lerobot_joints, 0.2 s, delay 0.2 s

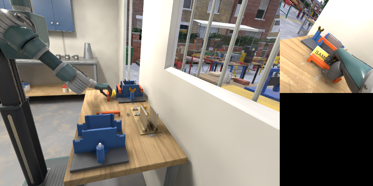R joints 46 5 -104 90 -18 -83 101, 457 172 29, 42 6 -91, 90 12 42, 13, tips 16 30 124, 21 59 125, 3 57 125, -12 57 121, -28 56 109. Torso joints 829. Base. Camera 437 -885 478, 24 89 -38, 97 -24 6
{"j1.pos": 46.1, "j2.pos": 4.7, "j3.pos": -103.8, "j4.pos": 90.0, "j5.pos": -18.0, "j6.pos": -82.8, "j7.pos": 101.3, "grip.pos": 14, "thumb_x.pos": 16.1, "thumb_y.pos": 30.1, "thumb_z.pos": 124.2, "index_x.pos": 20.7, "index_y.pos": 59.4, "index_z.pos": 125.1, "middle_x.pos": 3.5, "middle_y.pos": 57.4, "middle_z.pos": 124.8, "ring_x.pos": -12.0, "ring_y.pos": 56.9, "ring_z.pos": 121.2, "little_x.pos": -27.6, "little_y.pos": 55.9, "little_z.pos": 108.8, "t1.pos": 828.5, "forward.pos": 0.0, "left.pos": 0.0, "turn_left.pos": 0.0}

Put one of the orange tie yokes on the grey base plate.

{"j1.pos": 47.7, "j2.pos": 8.1, "j3.pos": -104.4, "j4.pos": 97.4, "j5.pos": -17.3, "j6.pos": -86.5, "j7.pos": 100.5, "grip.pos": 0, "thumb_x.pos": 17.4, "thumb_y.pos": 56.4, "thumb_z.pos": 114.1, "index_x.pos": 19.8, "index_y.pos": 45.4, "index_z.pos": 120.1, "middle_x.pos": 4.7, "middle_y.pos": 50.2, "middle_z.pos": 122.0, "ring_x.pos": -11.7, "ring_y.pos": 54.5, "ring_z.pos": 120.3, "little_x.pos": -27.6, "little_y.pos": 56.5, "little_z.pos": 108.8, "t1.pos": 829.2, "forward.pos": 0.0, "left.pos": 0.0, "turn_left.pos": 0.0}
